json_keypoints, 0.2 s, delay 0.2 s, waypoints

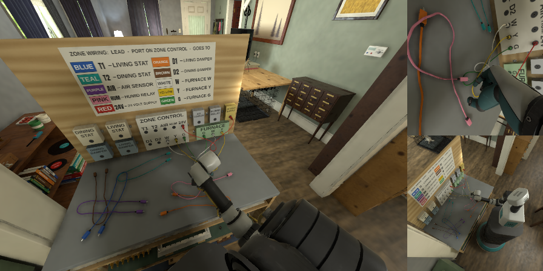R 408 -359 914, -14 -42 -89, 97 10 -21, 17, tips 15 24 124, 15 70 126, 6 44 74, -10 40 66, -22 39 60. Base. Head -38 39. Camera 59 -56 1554, 61 -47 -63, -61 -79 0
{"arm": {"points": [425.0, -308.7, 1021.4, 389.5, -361.3, 917.9, 425.8, -357.5, 910.2], "thumb": [14.7, 24.4, 124.4], "index": [15.3, 69.7, 125.6], "middle": [6.5, 43.7, 74.1], "ring": [-10.1, 40.2, 66.0], "little": [-21.7, 39.2, 59.7]}, "base": [0.0, 0.0, 0.000], "head": [-0.656, 0.682]}

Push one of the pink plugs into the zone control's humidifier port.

{"arm": {"points": [393.5, -345.4, 1005.3, 356.9, -413.2, 911.4, 393.6, -418.2, 908.0], "thumb": [14.8, 24.2, 124.4], "index": [14.6, 69.5, 124.9], "middle": [6.4, 43.7, 74.2], "little": [-21.5, 39.3, 59.8]}, "base": [0.7, 0.4, -0.002], "head": [-0.658, 0.682]}
